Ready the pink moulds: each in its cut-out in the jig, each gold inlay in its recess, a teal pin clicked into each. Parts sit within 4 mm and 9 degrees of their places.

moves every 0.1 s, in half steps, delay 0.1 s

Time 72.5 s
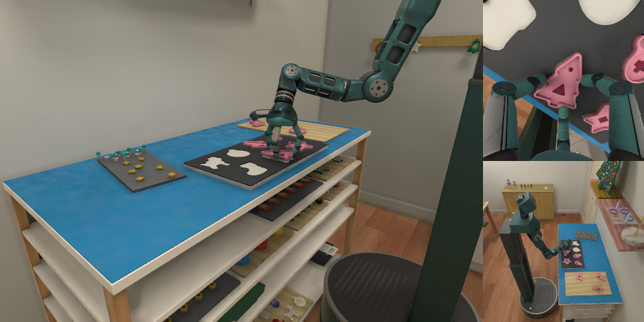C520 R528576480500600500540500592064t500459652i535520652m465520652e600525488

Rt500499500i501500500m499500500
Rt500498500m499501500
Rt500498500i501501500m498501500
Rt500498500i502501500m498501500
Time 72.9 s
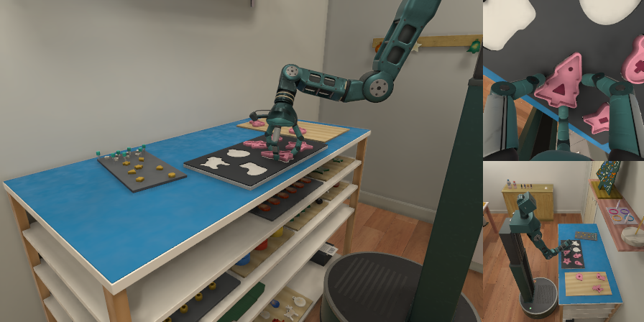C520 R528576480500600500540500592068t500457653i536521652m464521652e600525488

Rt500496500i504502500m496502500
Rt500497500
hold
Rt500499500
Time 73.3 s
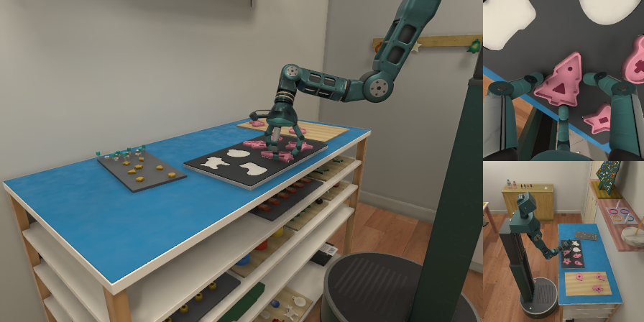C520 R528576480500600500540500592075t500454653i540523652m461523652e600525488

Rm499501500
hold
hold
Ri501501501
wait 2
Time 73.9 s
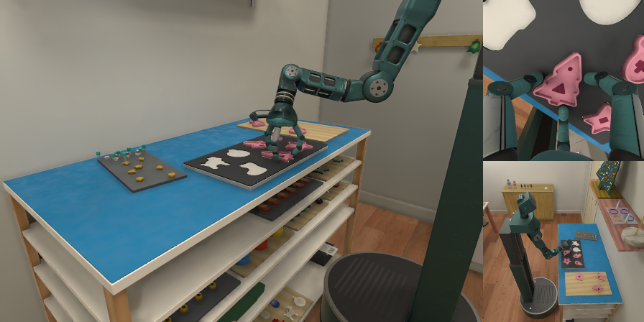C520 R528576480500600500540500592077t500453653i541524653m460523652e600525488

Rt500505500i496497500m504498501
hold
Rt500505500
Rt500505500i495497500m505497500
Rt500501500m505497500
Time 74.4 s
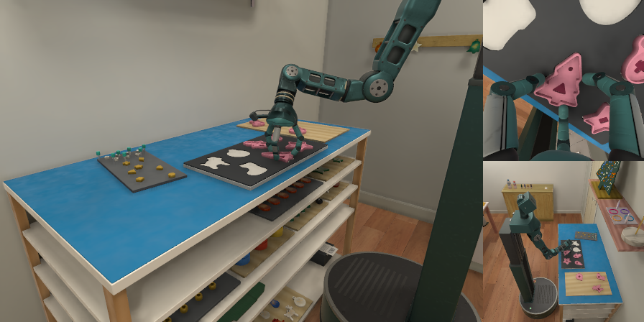C520 R528576480500600500540500592068t500458653i537521653m464521653e600525488

Rt500501500i499499500m501499500
Rt500505499i495497499m505497499
Rt500508498i493496498m508495498
R503500500
R506502501500502500500
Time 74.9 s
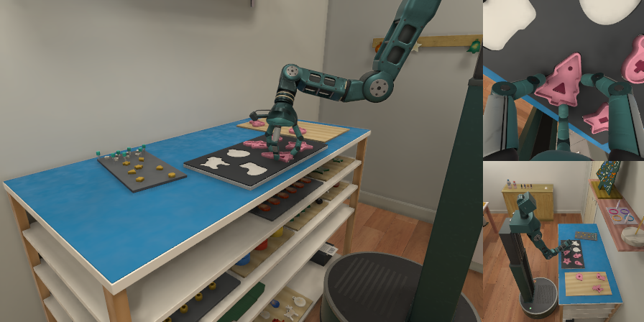C520 R528576480500600500540500592064t500459652i535520652m465520653e600525488

R504504502t500507499
R500504503m505497499
Rm503497499
R499504498i496498499m505497499
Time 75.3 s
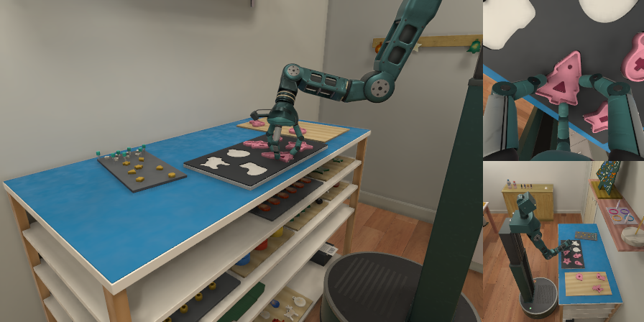C520 R528575480500600500541500591059t500460652i532519651m468518652e600525488

hold
R500506500
Rt500504499m503498499
R501504502t500499500i501501500m498501500
Rt500494500i506504501m492505501
Rt500493500i508505501m490506501
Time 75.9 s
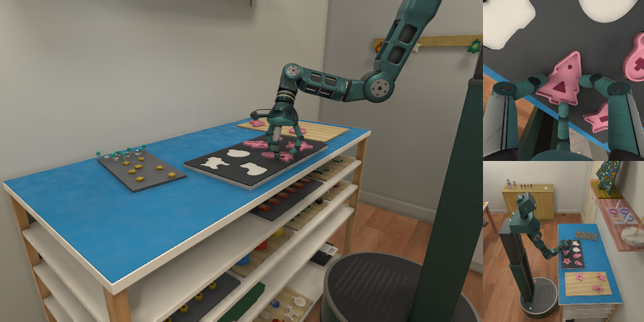C520 R528575480500600500541500591060t500460652i533519651m468518652e601525488

Rt500493501i509505501m490506501
Rt500495500i505503500m495503500
Rt500498500i502501500m499501500
Rt500501500
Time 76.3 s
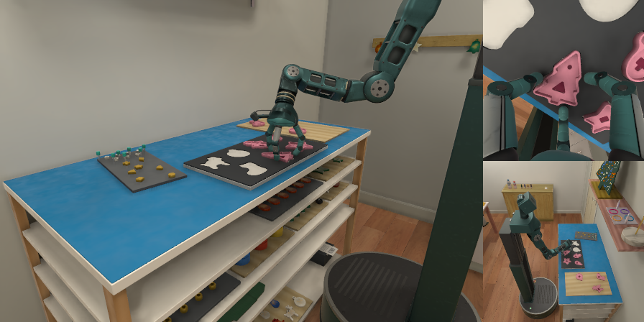C520 R528576480500600500541500591080t500452652i541524652m459524653e601525488

Rt500501500
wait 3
R500490500t500494500i505503500m495503500
R500478503t500493500
R503466510500506500500m495503500
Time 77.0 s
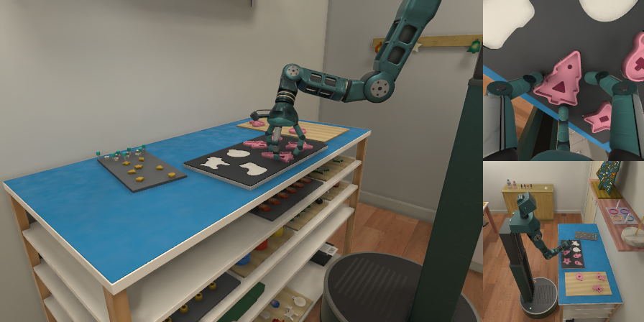C520 R528574480500600500541500591083t500450652i543525653m457525653e600525488

R510464525500512500500t500498500
R519474554500524500500
R525488582499538498500
R534496606500550500500
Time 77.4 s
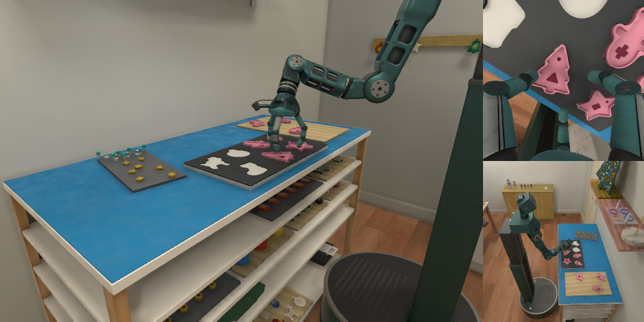C520 R531568489500600500553500585090t500446652i546527652m454527653e604526491

R539500619500556500500
R541500625502558499500
R539500626502558499500
R539500626502558499500
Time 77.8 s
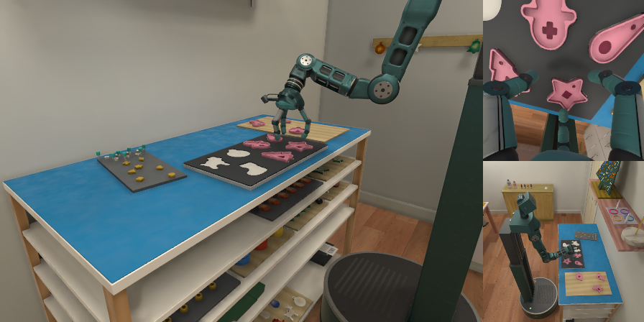C520 R539568514500600499583501556091t500446652i546527652m454527653e611527495

R541502628502558499500
R541502628502558499500
R539500626502558499500
R537500620503556500500
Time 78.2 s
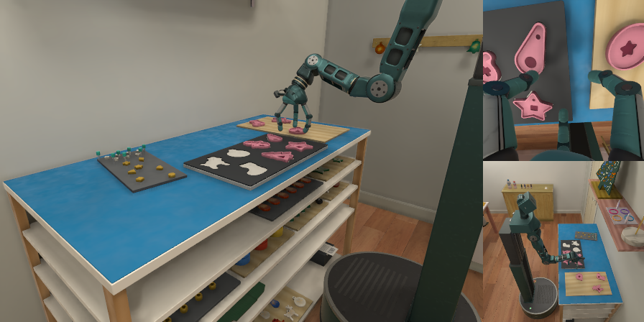C520 R548568542500600499599500515091t500446652i546527652m454527653e611526501

R537502613504552499500
R528506589503542498500
R519512564502530499500
R508518534502516499500
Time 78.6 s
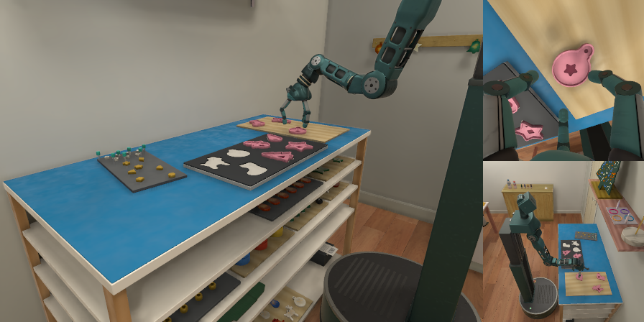C520 R556569563500600499598500480091t500446652i546527652m454527653e611524508

R503518513
R500512503
hold
hold
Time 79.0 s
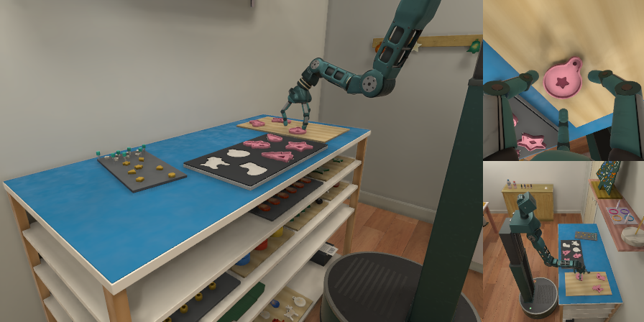C520 R556572567501600500597499476091t500446652i546527652m454527653e610524509

hold
hold
R500504500
R502510499
R502518499
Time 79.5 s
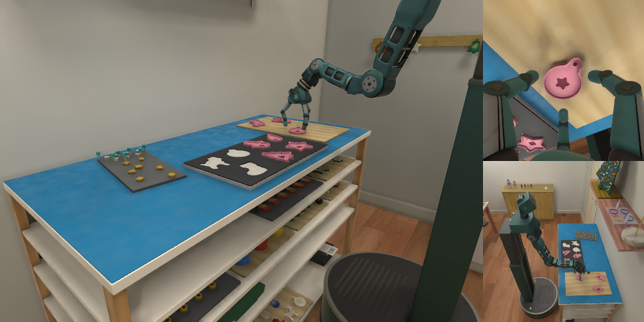C520 R557573567501600500597499476091t500446652i546527652m454527653e611524508

R502524499
R500522500
R500514500
R500506500
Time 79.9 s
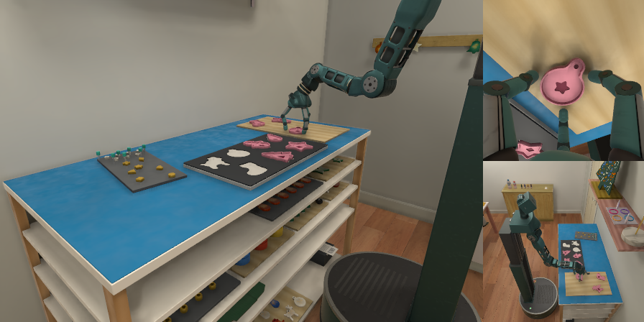C520 R557577566501600500597499476091t500446652i546527652m454527653e611525508

hold
hold
Rt500505500i496497500m504498500
hold
Rt500505500m504498500
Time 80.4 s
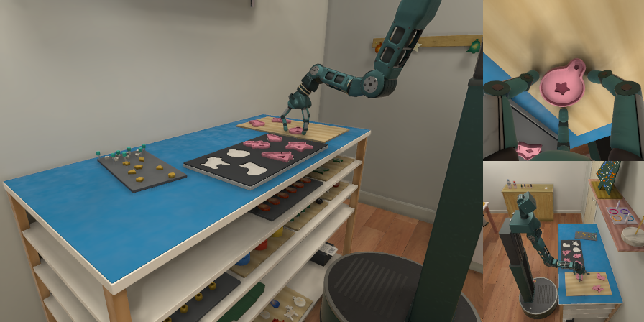C520 R557577566501600500597499476085t500450652i544525652m456525653e611525508

Rt500505500i496497500m504498500
Rt500505500i496498500m504497500
Rt500505500i496498500m504497500
Rt500505500i496498500m504497500
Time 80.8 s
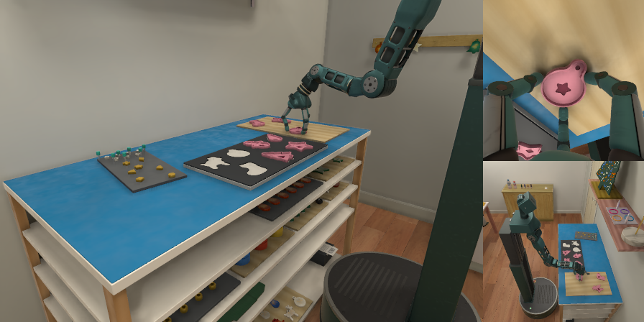C520 R557577566501600500597499476075t500455653i540523653m460523653e611525508

Rt500501500i499500500m501500500
Rt500504499i495497499m505497499
Rt500506498i491495498m509495498
hold
Rt500506499
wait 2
R500490500
R499478498
R495464496500498500500
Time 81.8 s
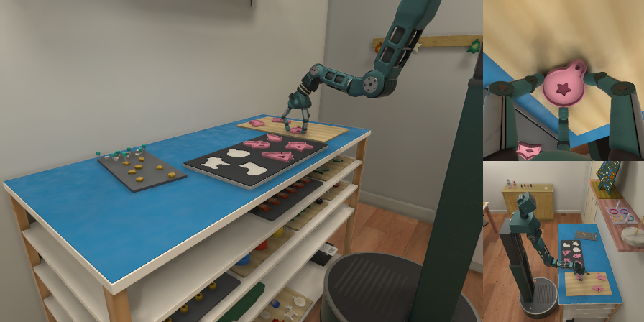C520 R557576566501600500597500476072t500456652i538522652m461522652e611525508

R489456489500496500500
R474464470500492500500
R457478447498486501500
R437492425498478501500
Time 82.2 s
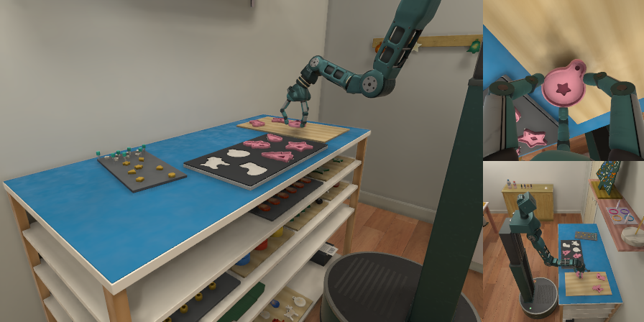C520 R553568562500600500598500480072t500456652i538522652m461522652e609525507

R423498407500474500500
R419500401500472500500
R417500400500470500500
R415500399498470501500
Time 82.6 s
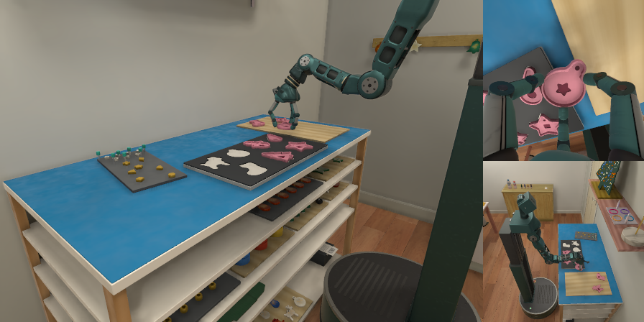C520 R536568542501600500600499500072t500456652i538522652m461522652e603524502

R416500401498472501500
R417500400498472501500
R417498400498470501500
R416500401498470501500
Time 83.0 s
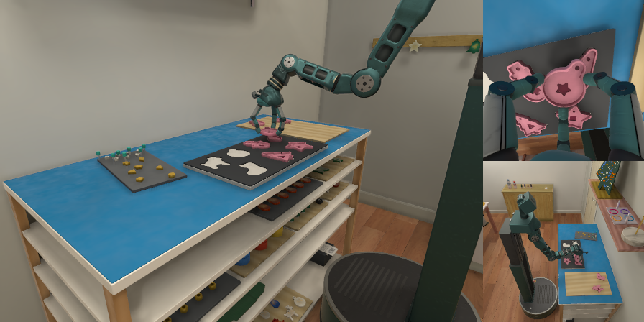C520 R518568520501600500598499522072t500456652i538522652m461522652e593521498

R416500401498472501500
R421498404498474501500
R427498412498474501500
R442502431500480503500
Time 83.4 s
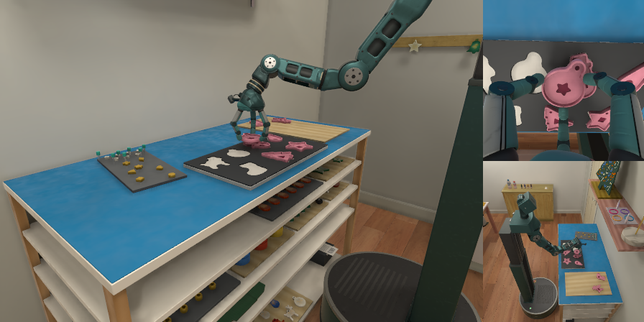C520 R500568499501600500591499542072t500456652i538522652m461522652e578514493

R461508452500486503500
R479514476
R492514493500498500500
R500510500
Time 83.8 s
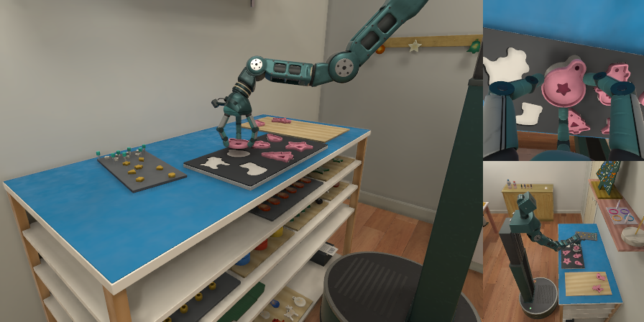C520 R492570490500600500587500550072t500456652i538522652m461522652e573510491

hold
R500500500498500501500
hold
hold
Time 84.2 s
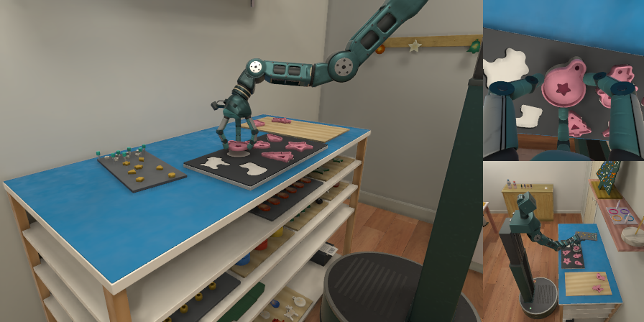C520 R492571490500600500586500550072t500456652i538522652m461522652e573510491

hold
hold
R501500502
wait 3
R500498500
Re500506500
hold
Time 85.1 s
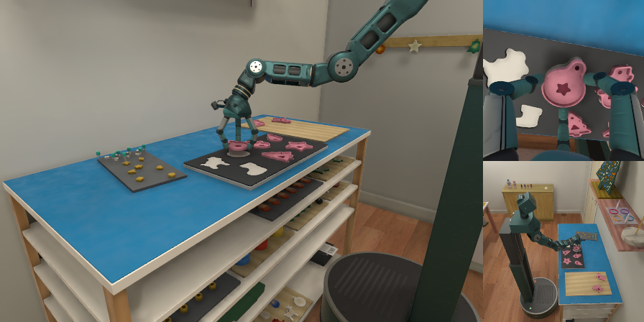C520 R492571490500600500587500550072t500456652i538522652m461522652e573510491

Re500516500
Re500520500
R501498502e500526500
R498496501e497526500
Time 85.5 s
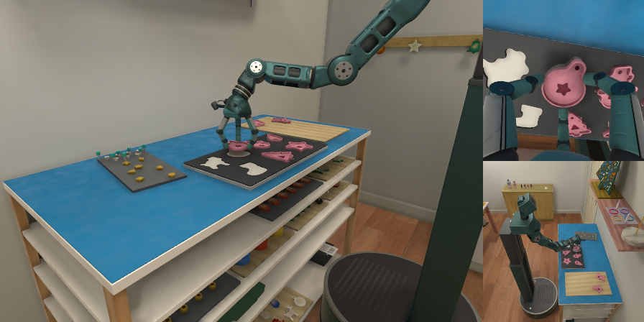C520 R492571490500600500587500550072t500456652i538522652m461522652e573514491

Re497528500
Re497530500
Re496534501
Re494536499
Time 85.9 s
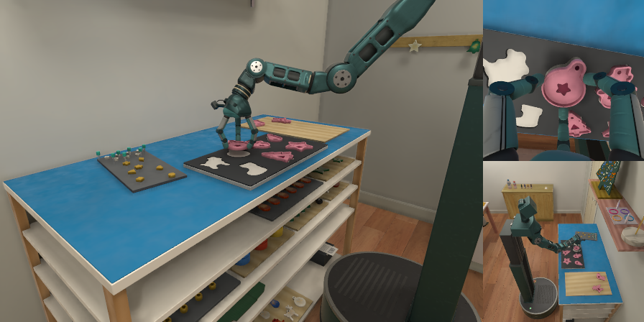C520 R492571490500600500587500550072t500456652i538522652m461522652e573521492

Re493536501
Re493534501
Re491534502
Re490532500
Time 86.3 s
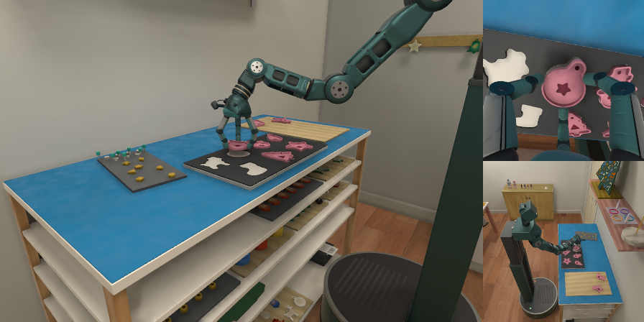C520 R492571490500600500587500550072t500456652i538522652m461522652e571529492

Re490532500
Re488530501
Re488530501
Re488530501
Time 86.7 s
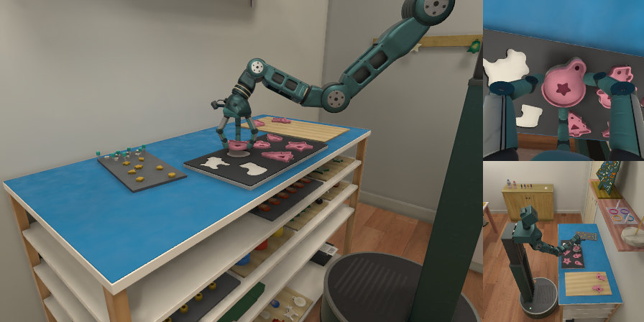C520 R492571490500600500587500550072t500456652i538522652m461522652e569536492

Re487530500
R500500500e486528501
Re486528501
Re486526501
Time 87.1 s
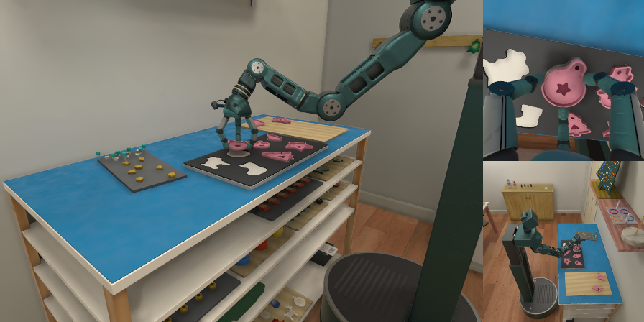C520 R492571490500600500587500550072t500456652i538522652m461522652e566542492

Re488520501
Re491514502
R500500500e493512501
Re496510501
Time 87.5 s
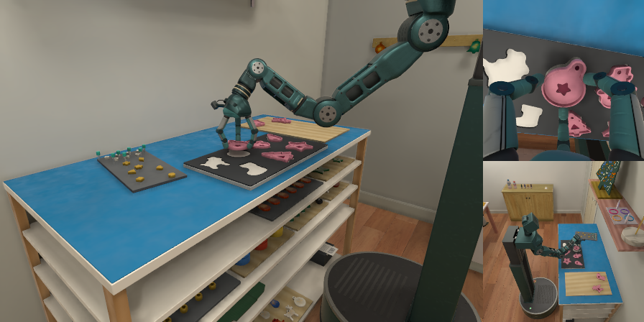C520 R492571490500600500587500550072t500456652i538522652m461522652e564546493

hold
hold
hold
hold
hold
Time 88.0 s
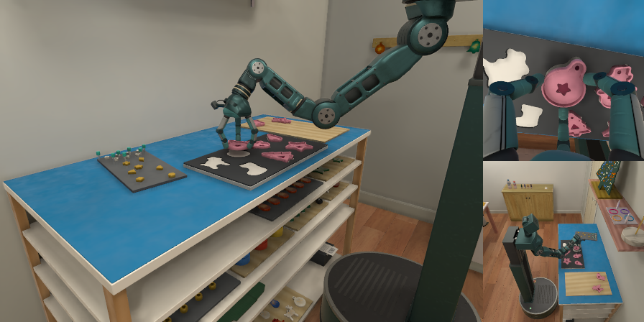C520 R492571490500600500587500550072t500456652i538522652m461522652e564547493

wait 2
R502508499
R503514498
R503516498
R503514500
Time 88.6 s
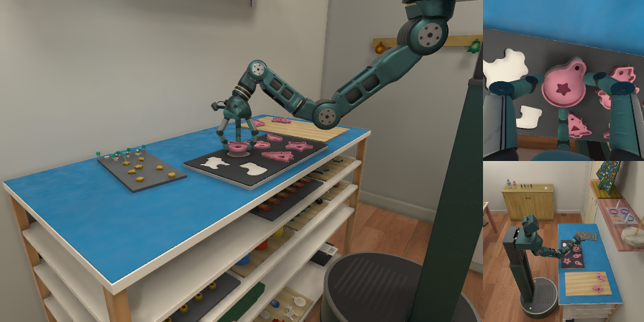C520 R492573490500600500587500550072t500456652i538522652m461522652e565548492

R501512502
R500512500
R500510500
R500508500t500504499i495497499m505496499
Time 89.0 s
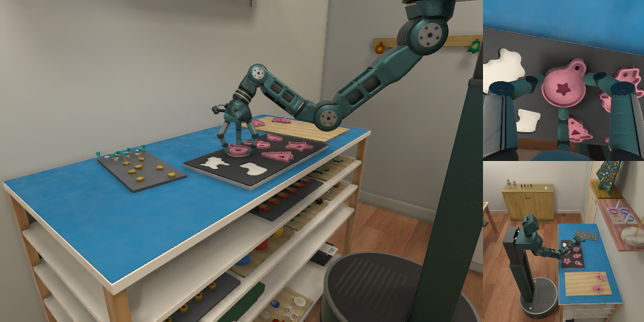C520 R493576490500600500587500550072t500456652i538522652m461522652e566549492

Rt500501500i498499500m502499500
Rt500499500i501500500m499500500
Rt500499500i501501500m499501500
Rt500498500i502501500m498501500
Rt500498500i502501500m498501500
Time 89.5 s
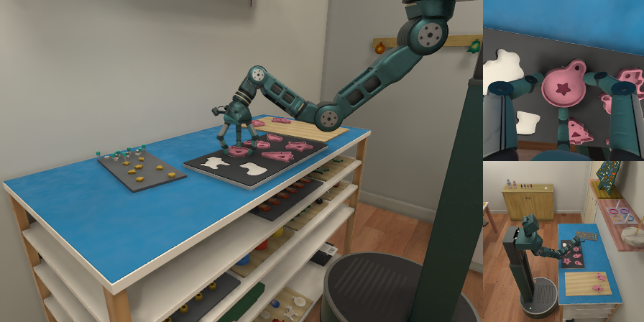C520 R493576490500600500587500550075t500455652i540523652m460523652e566549492

Rt500497500i503502500m497502500
Rt500497500
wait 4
R500498500
hold
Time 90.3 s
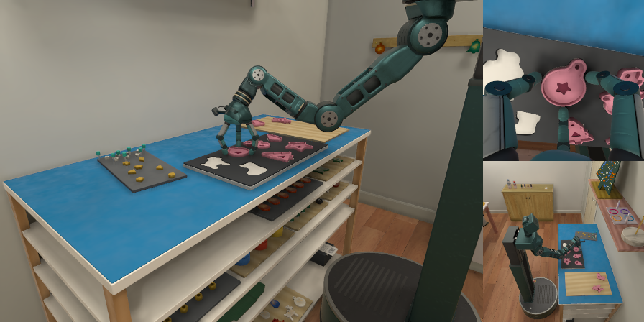C520 R493576490500600500587500550082t500451652i543525652m457525652e566549492

hold
hold
R500492500t500505500i496498500m504498500
R501480502
R503466510500502500500t500505500i496498500m504498500
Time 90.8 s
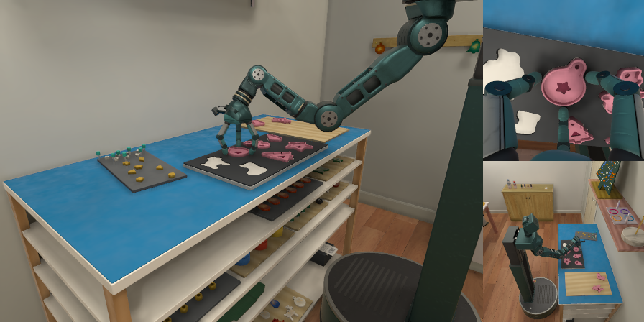C520 R493575490500600500587500550078t500453652i541524652m458524652e565548492

R504460525500504500500t500504500i496498500m504498500
R509470551500510500500t500501500i499499500m501499500
R516486576500516500500t500504499i494497499m506497499
R521496603500520500500t500501500i499499500m502499500
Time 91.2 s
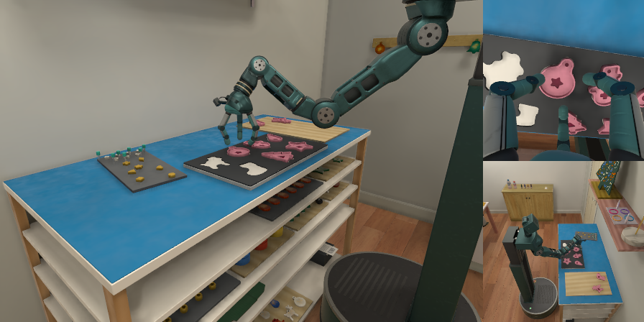C520 R494568498500600500589500545070t500457652i538522652m462522652e565547497

R525500620500522500500t500502500i498499500m503498500
R527500626500524500500t500505499i494497499m506496499
R527500626502526499500t500501500i498499500m502499500
R525500627502526499500t500499501i501500501m499501501
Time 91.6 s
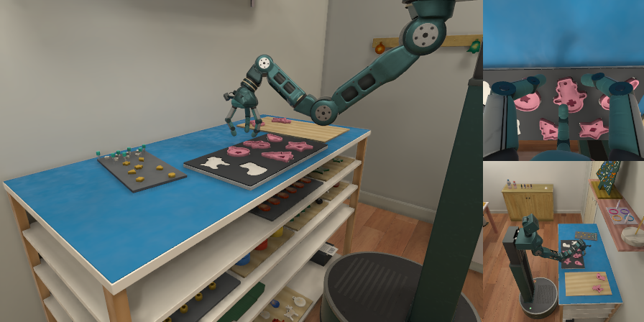C520 R500568524500600499596501529060t500461651i533519651m467519652e568546510

R524500626502526499500t500497501
R525500627500524500500
R527500626500524500500
R527500626503526500500
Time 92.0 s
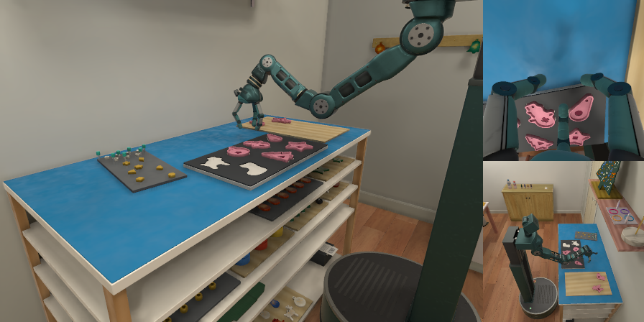C520 R505568551500600499599500511065t500459652i535520653m465520653e571542523

R524500626503526500500
R525498624500524500500
R527498626500524500500
R525500620503524500500
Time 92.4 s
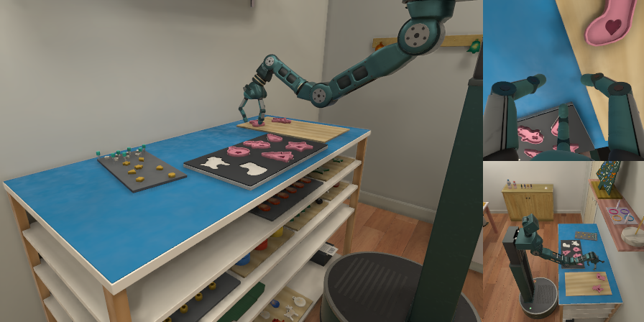C520 R511568578501600499600499492065t500459652i535520653m465520653e574532537

R520500608503522500500
R515506585501518502500
R511514560501512502500
R506518531
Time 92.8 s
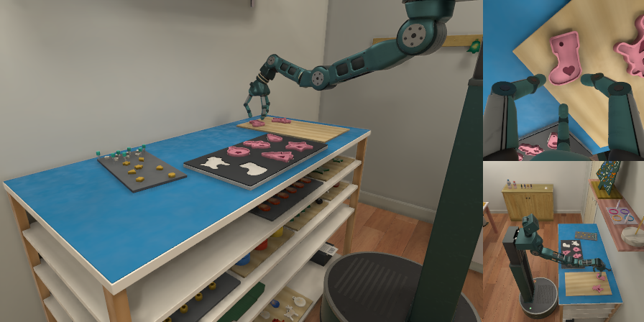C520 R516569600500600499597499477065t500459652i535520653m465520653e575518547

R500516510503502500500
R498512501
hold
hold
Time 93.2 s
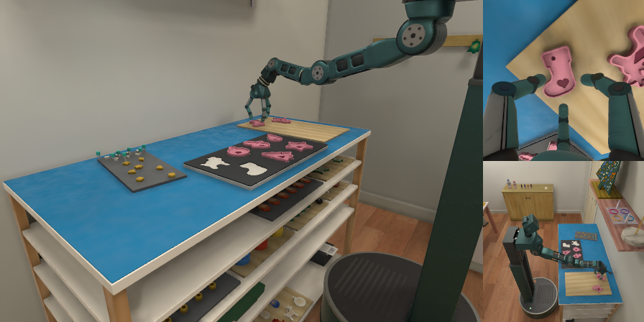C520 R516572602500600500597500475065t500459652i535520653m465520653e575517547

hold
hold
R499506498
R499512498
R500520497
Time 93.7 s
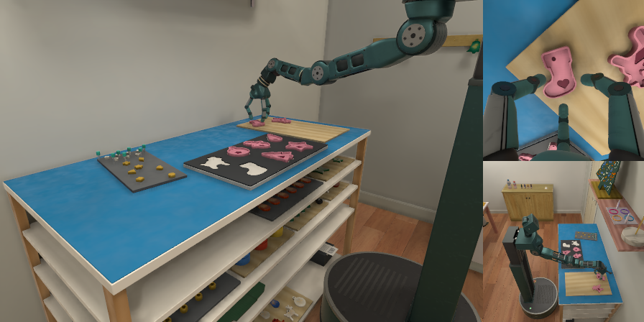C520 R516573602500600500597500475065t500459652i535520653m465520653e575518547

R500524497
R500520500
R500512500
R500506500
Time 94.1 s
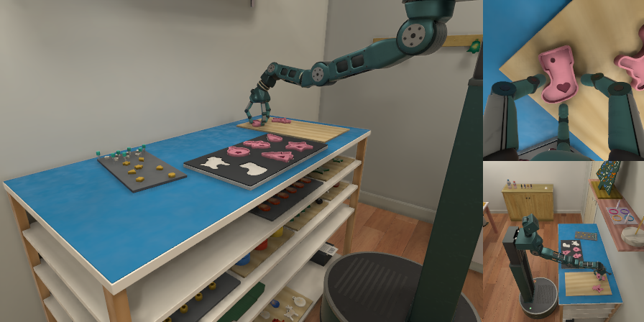C520 R516577602500600500597500475065t500459652i535520653m465520653e575519547

hold
hold
Rt500503500i497498500m503498500
Rt500505500i495497500m505497500
hold
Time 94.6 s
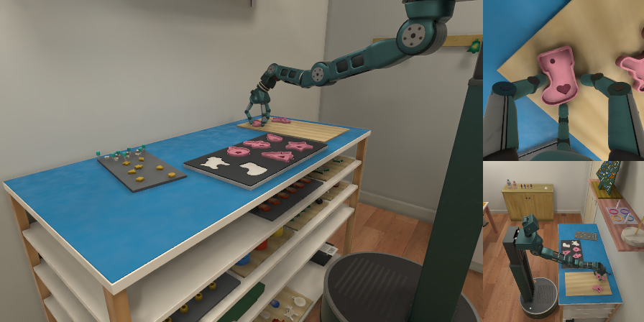C520 R516578602500600500597500475060t500461652i533519653m467519653e575519547

Rt500505500i495497500m505497500
Rt500505500i495497500m505497500
Rt500505500i495497500m505497500
Rt500505500i499500500m501499500
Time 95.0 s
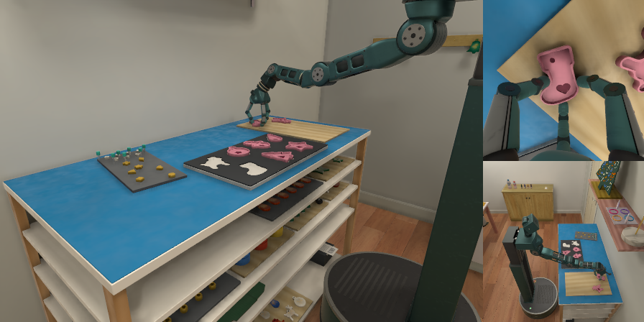C520 R516578602500600500597500475050t500467653i529516653m471517653e575519547

Rt500503499i496497498m505497498
Rt500506498i491495497m509495496
hold
hold
hold
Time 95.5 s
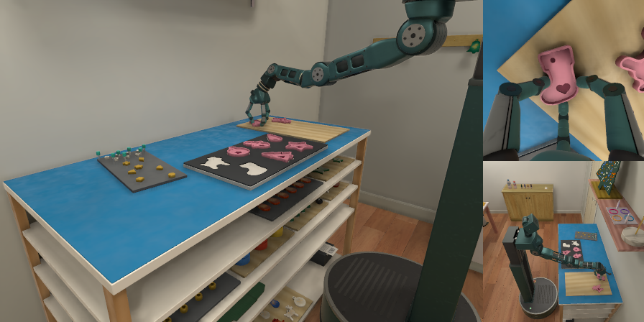C520 R516578602500600500597500475048t500467652i528516652m472516652e575519547

R500492500
R500484500
R500472500500498500500
R503462498500496500500
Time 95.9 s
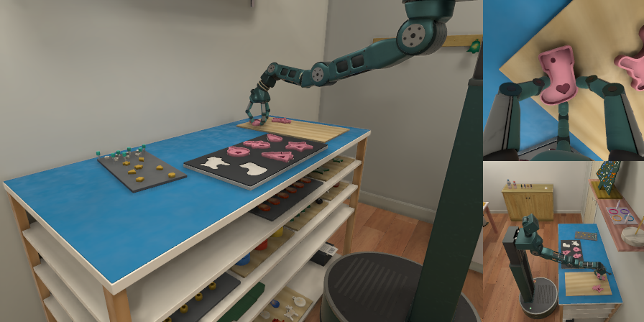C520 R516575602500600500597500475047t500467652i527516652m473516652e575519547

R510460490500490500500
R518470481500484500500
R520484480500484500500
R515494483500486500500
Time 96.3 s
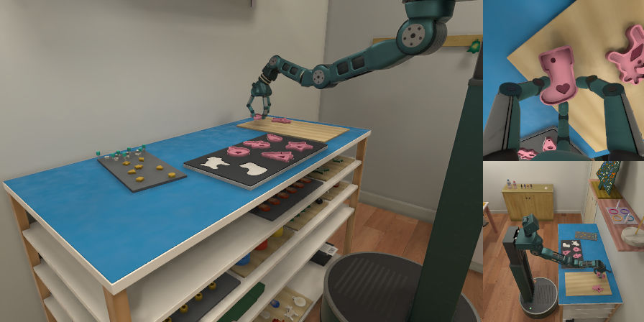C520 R519568599500600501599500484047t500467652i527516652m473516652e577524546

R508500491
hold
R500498500497500500500
hold
